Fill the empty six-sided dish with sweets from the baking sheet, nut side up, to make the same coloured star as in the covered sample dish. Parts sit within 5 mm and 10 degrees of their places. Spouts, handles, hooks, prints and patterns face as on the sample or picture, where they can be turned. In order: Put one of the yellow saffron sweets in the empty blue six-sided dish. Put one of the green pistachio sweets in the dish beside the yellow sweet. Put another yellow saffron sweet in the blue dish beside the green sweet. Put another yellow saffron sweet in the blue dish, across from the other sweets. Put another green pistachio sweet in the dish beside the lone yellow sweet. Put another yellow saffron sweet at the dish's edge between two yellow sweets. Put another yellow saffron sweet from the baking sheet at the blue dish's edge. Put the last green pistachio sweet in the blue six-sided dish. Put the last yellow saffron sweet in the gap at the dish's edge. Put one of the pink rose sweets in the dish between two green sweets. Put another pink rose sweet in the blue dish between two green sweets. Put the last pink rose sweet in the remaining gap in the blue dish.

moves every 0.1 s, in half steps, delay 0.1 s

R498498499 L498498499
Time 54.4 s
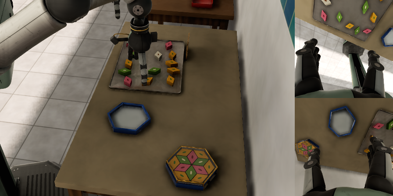C541 R495677494500600499480501598126t500425645i523574647m500574647r477574647e456585431 L467665585499600500521500402126t500576645i523426647m500426647r477426647e397580608

B504501494
B515503479
R501500498 B527506461
B535507450
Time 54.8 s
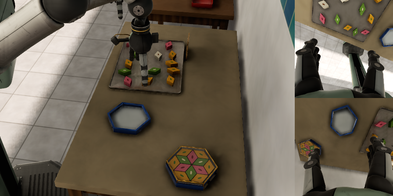C541 R499676488500600499485501599126t500425645i523574647m500574647r477574647e458586429 L477664581500600500515500401126t500576645i523426647m500426647r477426647e409580608

B535507450
B528505461
B514502479
hold
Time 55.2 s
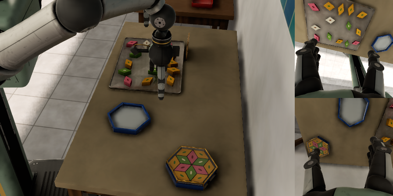C541 R513678476499600499497501600126t500425645i523574647m500574647r477574647e461585421 L501666570498600500504500400126t500576645i523426647m500426647r477426647e434580606

hold
hold
hold
hold
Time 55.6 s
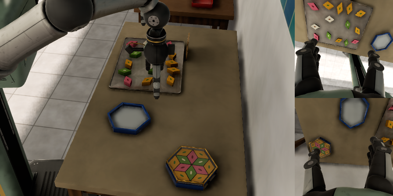C541 R509676476500600499497501600126t500425645i523574647m500574647r477574647e461585421 L497664570499600500504500400126t500576645i523426647m500426647r477426647e433580605

hold
L495496497
hold
hold
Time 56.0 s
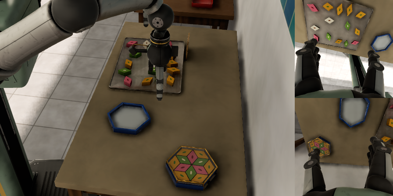C541 R510677476500600499497501600126t500425645i523574647m500574647r477574647e461585421 L499665570499600500504500400126t500576645i523426647m500426647r477426647e433580605

hold
R501494498e503496505 L501494498e507494496
R499478498e503482503 L499478498e505480497
R498460499e501466504 L498460499e503464497
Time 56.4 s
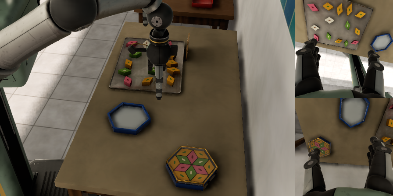C541 R511675476499600499497501600126t500425645i523574647m500574647r477574647e461583421 L499663570499600500504500400126t500576645i523426647m500426647r477426647e433578605

R496450499e501458504 L496450499e503456495
R496450499e502458506 L496450499e505456495
R498458499e503460505 L498456499e507460496
R499474498e505470503 L499472498e508470498
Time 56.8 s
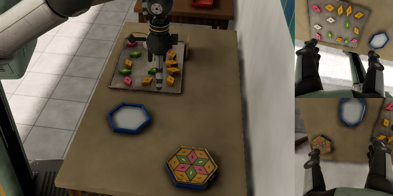C541 R510665476500600499497501600126t500425645i523574647m500574647r477574647e461574421 L499652570499600500504500400126t500576645i523426647m500426647r477426647e433569605

hold
hold
hold
hold
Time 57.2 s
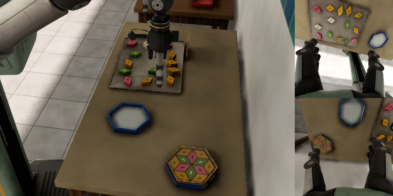C541 R511664476499600499497501600126t500425645i523574647m500574647r477574647e461572421 L499652570499600500504500400126t500576645i523426647m500426647r477426647e433567605

hold
Li500499500r500499500
R498498499 Li500493497r500493497
Li500486493r500486493
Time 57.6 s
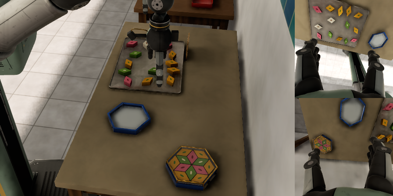C541 R510664476500600499497501600126t500425645i523574647m500574647r477574647e461572421 L499651570499600500504500400126t500576645i523424646m500426647r477424646e433567605

Li500482490r500482490
Li500479487r500479487
Li500485489r500485489
Li500490492r500490492
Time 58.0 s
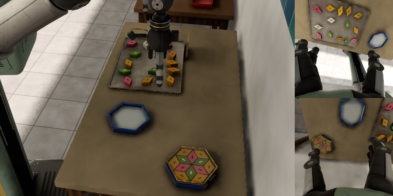C541 R510664476500600499497501600126t500425645i523574647m500574647r477574647e461572421 L499651570499600500504500400126t500576645i523405635m500426647r477405635e433567605

hold
hold
R501498487 L499504498t500497500m500503500
R506498474 L503512497500498500500t500494500i500499499m500506500r500499499
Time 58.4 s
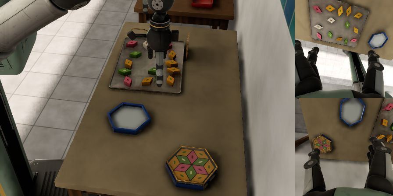C541 R511664475500600499497501600126t500425645i523574647m500574647r477574647e461572421 L499652570499600500504500400126t500575645i523398630m500427647r477398630e433567605

R513498453 L511524495500496500500t500491500m500509500
R520500435 L519536495502496499500t500489500m500510500
R528500418 L526546495502494499500t500490500m500511500
R531500407 L529552492500492500500t500492500m500511500
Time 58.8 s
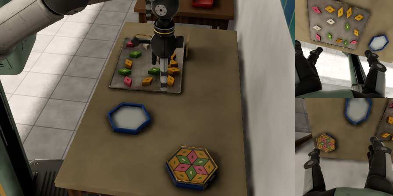C541 R515664462499600499497501600126t500425645i523574647m500574647r477574647e460573414 L503660570499600500507500400107t500564645i523397629m500439647r477397629e439571604

R532498403e492504469 L529554492500492500500t500494500m500511500
R530498403e491502475 L528554495499492498500t500494500m500511500
R530498403 L528556497501492498500t500494499m500511500
R531498407 L526554495501494498500t500493499m500511500e541544491
